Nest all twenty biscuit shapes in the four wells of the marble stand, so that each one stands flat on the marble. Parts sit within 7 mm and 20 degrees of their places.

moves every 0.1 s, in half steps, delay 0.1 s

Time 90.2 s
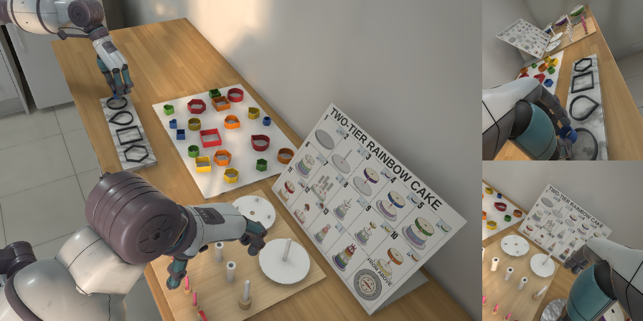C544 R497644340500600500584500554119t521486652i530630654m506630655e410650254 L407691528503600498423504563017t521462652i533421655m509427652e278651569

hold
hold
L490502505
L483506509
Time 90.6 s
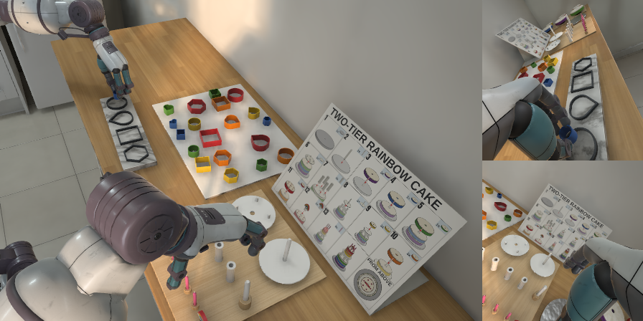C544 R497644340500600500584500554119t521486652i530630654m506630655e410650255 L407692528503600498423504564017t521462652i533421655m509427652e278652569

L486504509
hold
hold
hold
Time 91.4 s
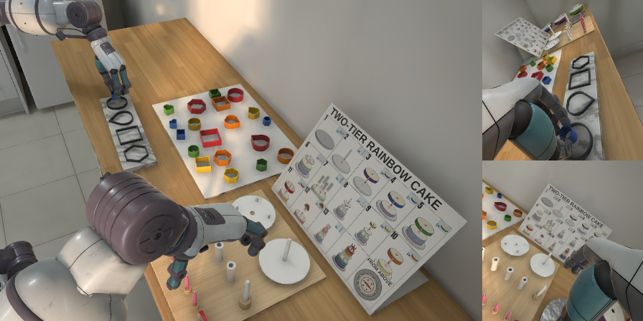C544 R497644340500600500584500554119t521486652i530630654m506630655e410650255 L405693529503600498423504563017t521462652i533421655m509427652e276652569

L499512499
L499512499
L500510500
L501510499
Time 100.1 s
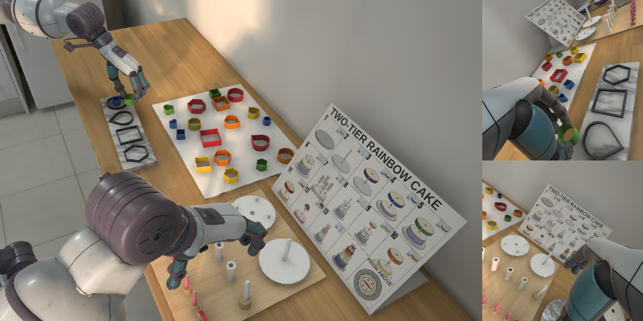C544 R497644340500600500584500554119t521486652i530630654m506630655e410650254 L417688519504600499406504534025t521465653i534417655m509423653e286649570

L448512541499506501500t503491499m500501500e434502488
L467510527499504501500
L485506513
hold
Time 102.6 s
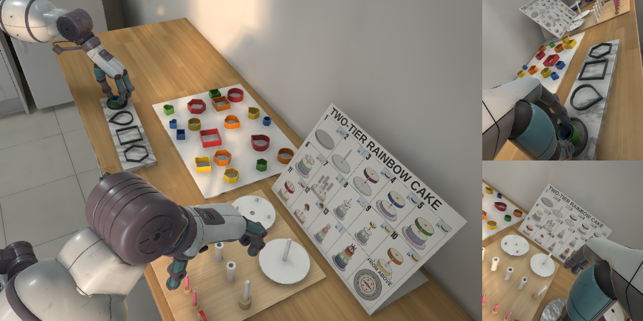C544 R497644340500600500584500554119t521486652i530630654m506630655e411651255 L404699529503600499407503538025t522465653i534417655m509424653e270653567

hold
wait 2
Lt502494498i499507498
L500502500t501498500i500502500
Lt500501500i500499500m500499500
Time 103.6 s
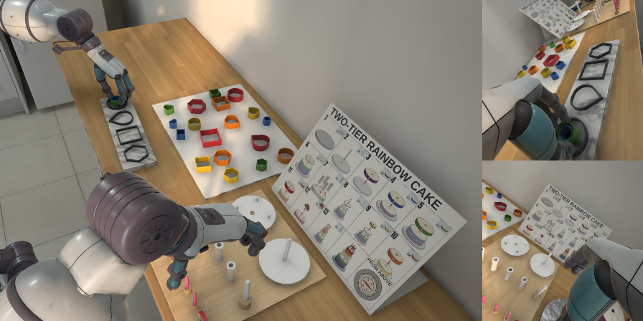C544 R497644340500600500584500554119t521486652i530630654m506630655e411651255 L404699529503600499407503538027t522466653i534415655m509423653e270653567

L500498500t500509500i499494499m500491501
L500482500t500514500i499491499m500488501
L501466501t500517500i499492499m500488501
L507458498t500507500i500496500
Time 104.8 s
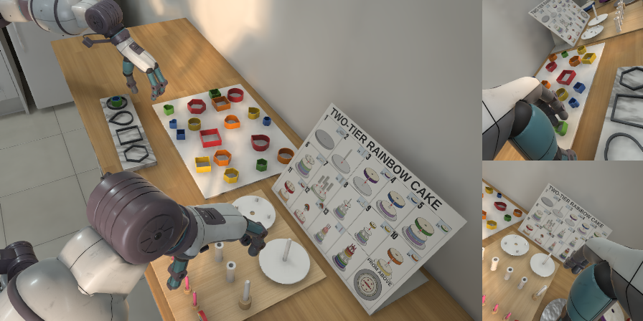C544 R497645340500600500584500554119t521486652i530630654m506630655e411651255 L435686519502600499406502533053t522479653i534406655m509406654e305646571

L624510457500494497500
L612516462501494496500e612494473
L595522468503494497500
L568522476
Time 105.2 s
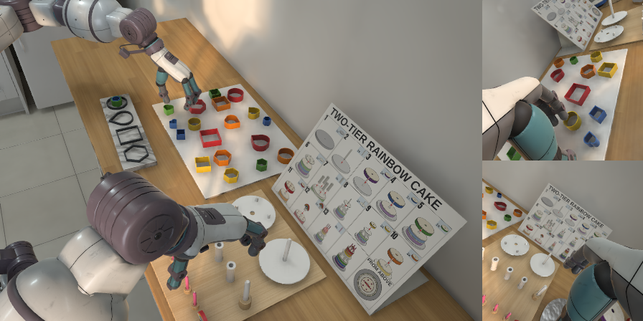C544 R497645340500600500584500554119t521486652i530630654m506630655e411651255 L462688510501600499404502529053t522479653i534406655m509406654e333645566

L542522487500498497500
L520512496500498497500
hold
hold
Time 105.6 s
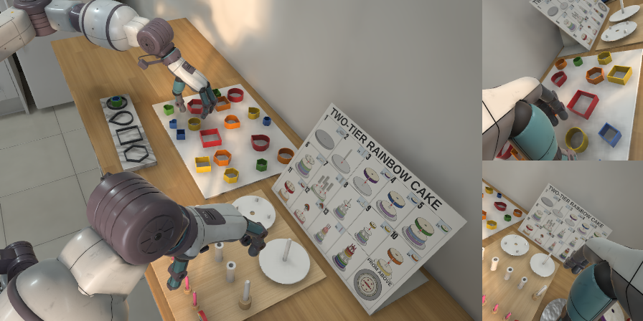C544 R497645340500600500584500554119t521486652i530630654m506630655e411651255 L472692507502600499404502527053t522479653i534406655m509406654e343646563

hold
L501514499
L501528499
L501532499
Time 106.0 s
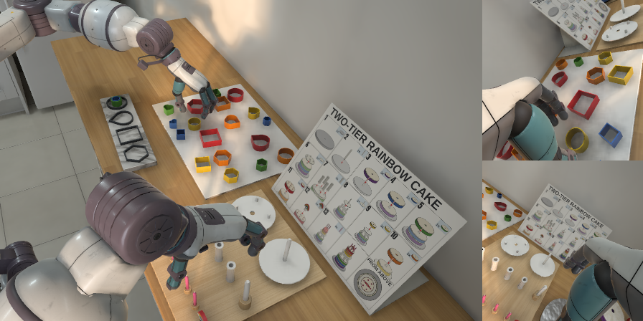C544 R497644340500600500584500554119t521486652i530630654m506630655e411651255 L472693507503600500404503526053t522479653i534406655m509406654e343646563

L500528500e499510501
L499526499e500504500
L499524499
L500514500
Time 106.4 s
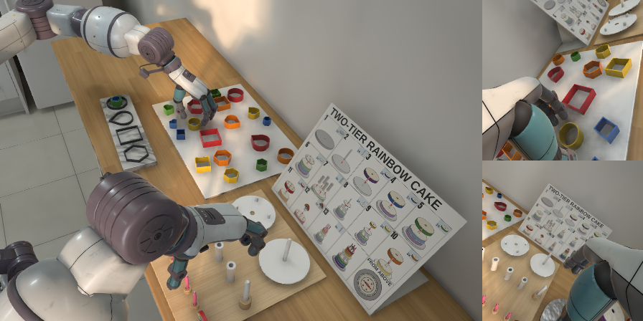C544 R497644340500600500584500554119t521486652i530630654m506630655e411651255 L473700506502600500404503526053t522479653i534406655m509406654e343649563

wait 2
L500500500
Lt500499500i500502500m500501500
Lt500495500i500505500m500505500
Lt500492500i500508500m500508500
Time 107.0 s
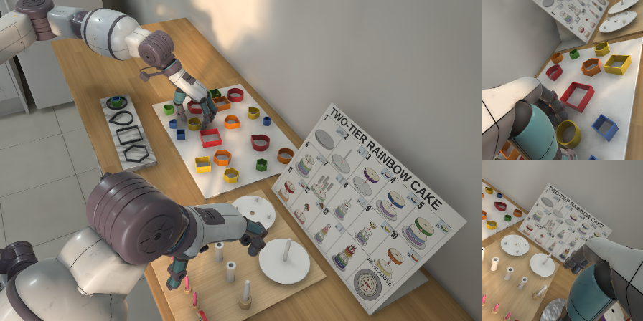C544 R497644340500600500584500554119t521486652i530630654m506630655e410651255 L473702506503600499404503526052t522479653i534406655m509406654e343650563

Lt500489500i500510500m500510500
Lt500496500i500505500m500504500
Lt500503500i500499500m500504500
Lt500498499i499502499m500499500
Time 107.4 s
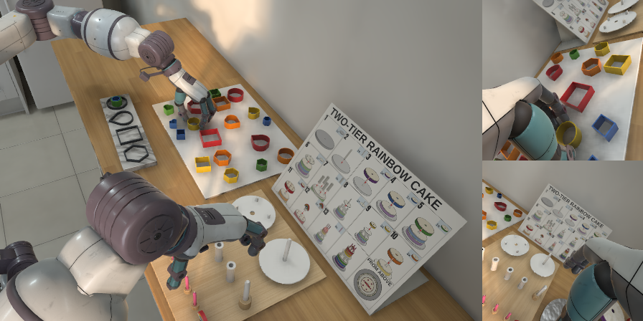C544 R497644340500600500584500554119t521486652i530630654m506630655e410651255 L473702506503600499404503526037t521472653i534413655m509415654e343650563

Lt501493499i499504499m500501499
L500496500t501488498i499507499m500503499
L500478500t501490499
L497460500i500508499
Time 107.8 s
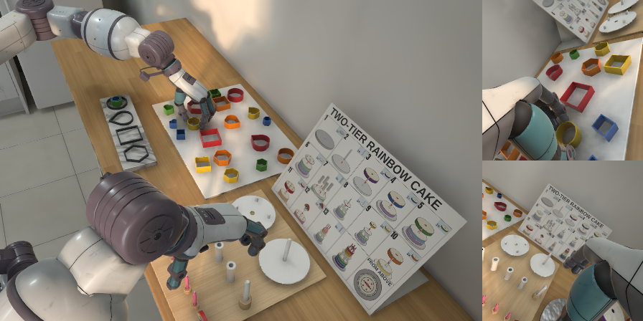C544 R497644340500600500584500554119t521486652i530630654m506630655e410651255 L473701506503600499404503526035t521470653i533413655m509417653e343649563

L493454502500502500500i499509498m500503499
L482456508500504500500t501491498i499509498
L454460517500506500500t502490498i499509498e452486516
L422468525500508500500e423490524
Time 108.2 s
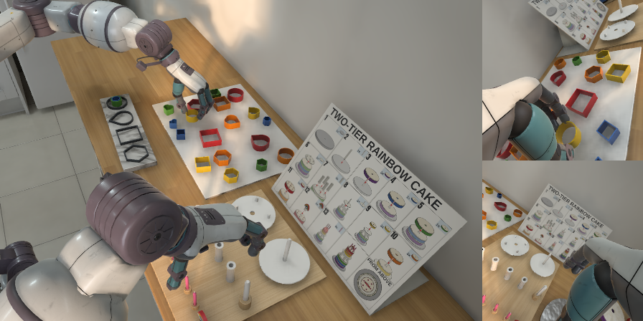C544 R497645340500600500584500554119t521486652i530630654m506630655e410651255 L471692507503600499404503528033t521470653i534414655m509419653e341646564

L394480535499512501500e398500528
L377492541499514501500e379508527
L371498544499514501500e368510522
L370502546499514501500e365514513
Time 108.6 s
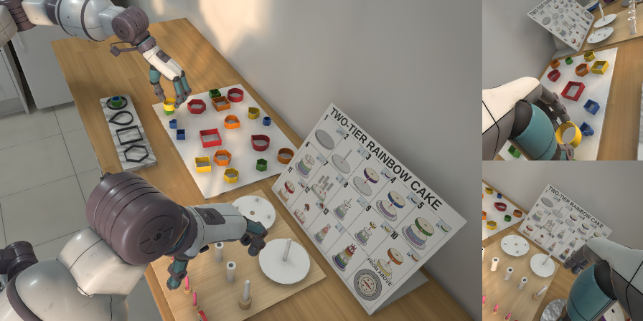C544 R497644340500600500584500554119t521486652i530630654m506630655e411651255 L449687514503600500407503536033t521470653i534414655m509419653e320646569

L371502544499514501500
L373508543499512504500
L385510538499512504500
L401514533500512503500
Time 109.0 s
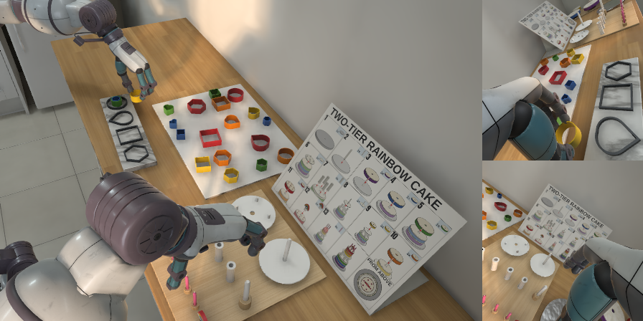C544 R496645340500600500584500554119t521486652i530630654m506630655e410651255 L422688524504600499410504544033t521470653i534414655m509419653e290649571

L429516524500508503500
L455514516497504503500
L479510508
hold
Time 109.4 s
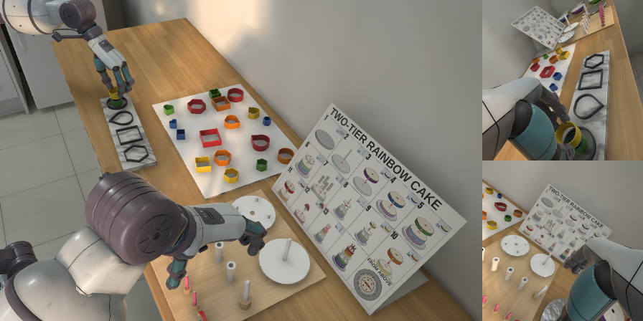C544 R496644340500600500584500554119t521486652i530630654m506630655e410651255 L405691529503600499413503550033t521470653i534414655m509419653e273652568

hold
hold
hold
L503504500t503490498m500502500
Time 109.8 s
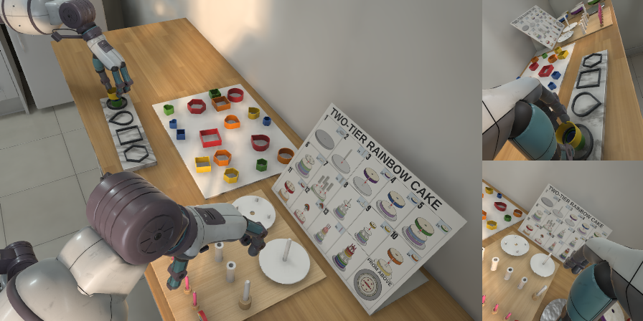C544 R497644340500600500584500554119t521486652i530630654m506630655e410651255 L404691529502600498413503550033t521470653i534414655m509419653e272652568

L504508498
L503510500
L500510500
L500512500
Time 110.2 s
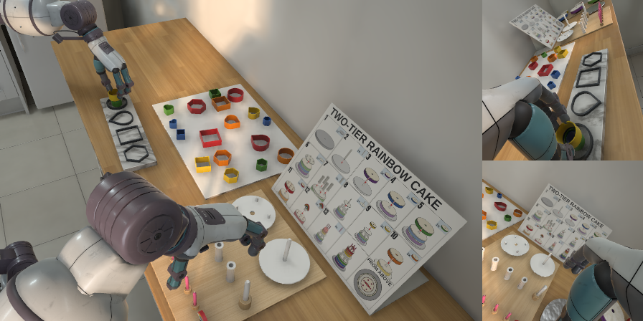C544 R497645340500600500584500554119t521486652i530630654m506630655e410651255 L405693529502600498413503550032t521470653i534414655m509419653e273653568

L500512500
L500512500e497498500
L499512501e496494499
L500510503
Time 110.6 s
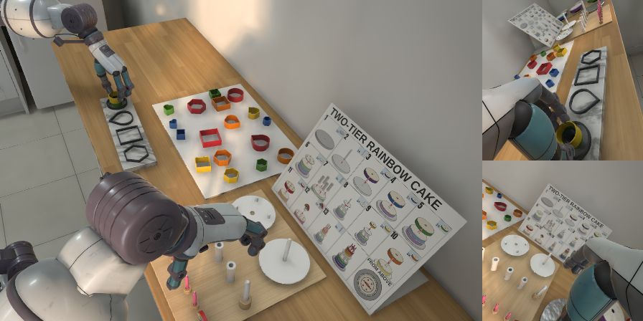C544 R497645340500600500584500554119t521486652i530630654m506630655e411651255 L405696529502600498413503550032t521470653i534414655m509419653e273653568

L500510500
L500512500
L500512500
L500512500
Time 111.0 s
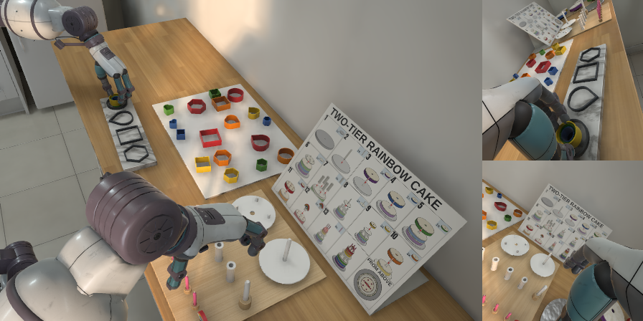C544 R497644340500600500584500554119t521486652i530630654m506630655e410651255 L405698529502600498413503550032t521470653i534414655m509419653e272653568

L500510500
L500500500
hold
hold
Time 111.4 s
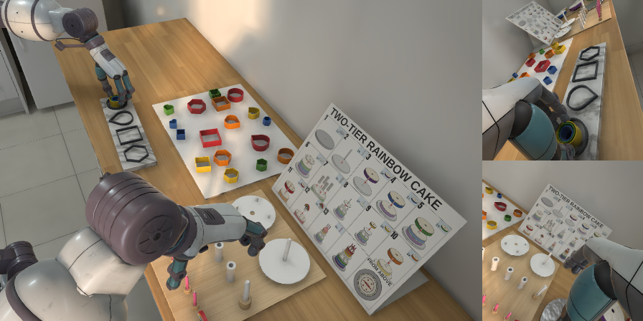C544 R497644340500600500584500554119t521486652i530630654m506630655e410651255 L405699529502600498413503550033t521470653i534414655m509419653e272653568

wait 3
Lt503490498
Lt502495499i499504499m500501500
L500502500t499500500i500499500m500499500
Lt500501500
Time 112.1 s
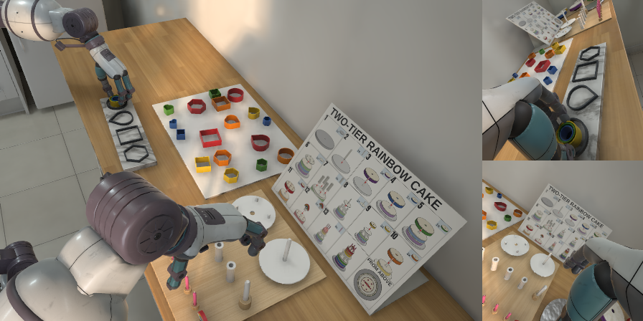C544 R497644340500600500584500554119t521486652i530630654m506630655e410651255 L405699529502600498413503550034t522470653i534414655m509419654e272653568

Lm500499500
Lt500501500i500499500m500499500
Lt500502500m500498500
Lt500506500i500495500m500493500
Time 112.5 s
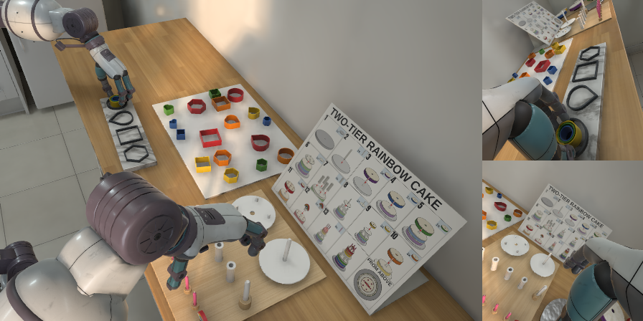C544 R497644340500600500584500554119t521486652i530630654m506630655e410651255 L405699529502600498413503550036t521471653i535411655m509418654e272653568

L499498501t500512500i499492499m500488500
L500482500t500512500i499490499m500486500
L501464499t500507501i499494500m500490501
L508458497t500502500
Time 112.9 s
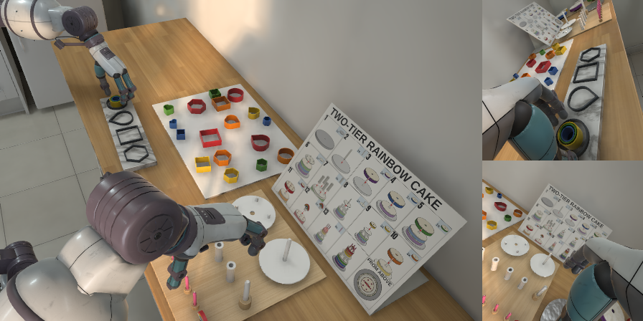C544 R497644340500600500584500554119t521486652i530630654m506630655e410651255 L405696529502600498413503550059t521483653i534402654m509404654e272653568

L518460492
L546464483501498501500t500499500i500501500
L574470470501496501500e585482514
L599482461500494500500e609480512
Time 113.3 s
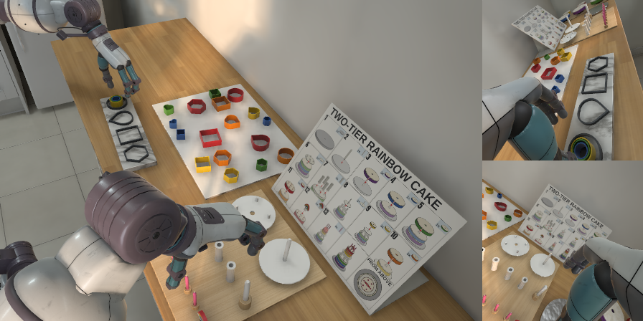C544 R496644340500600500584500554119t521486652i530630654m506630655e410651255 L412688527502600499413502549061t521483653i533401655m509401655e279651569

L614494453501494499500e618484509
L621500452501494499500e630486501
L621500452501494499500e629488494
L621500452501494499500e624490487
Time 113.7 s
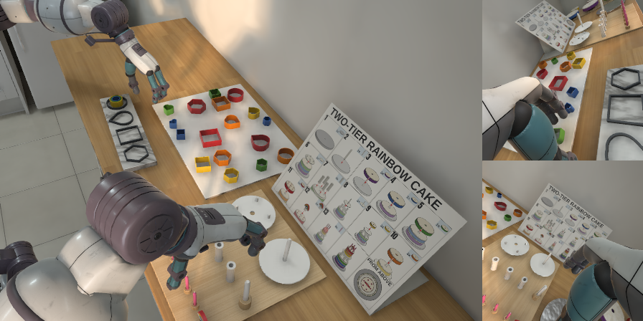C544 R497645340500600500584500554119t521486652i530630654m506630655e410651255 L437686517501600499411502545061t521483653i533401655m509401655e305647571

L621500452500494497500e624490479
L621502452500494497500e622492472
L621502452501492499500e616492466
L621502452503492497500e615494459
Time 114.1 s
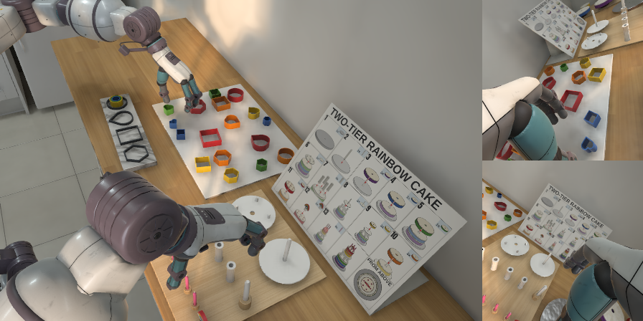C544 R497644340500600500584500554119t521486652i530630654m506630655e410651255 L463686506501600498409501541061t521483653i533401655m509401655e333645566

L621500452501494496500e614490451
L621502452500494497500e613492444
L620500453501494496500e610496438
L620502453503494497500e605498431
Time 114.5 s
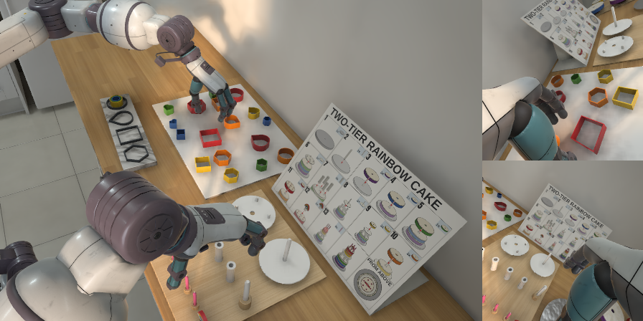C544 R497644340500600500584500554119t521486652i530630654m506630655e411651255 L489686496501600498407501536061t521483653i533401655m509401655e359643555

L621502452501494499500e606498421
L621502452500494497500e602498414
L621504452501492496500e599500406
L621504455503492497500e597502393
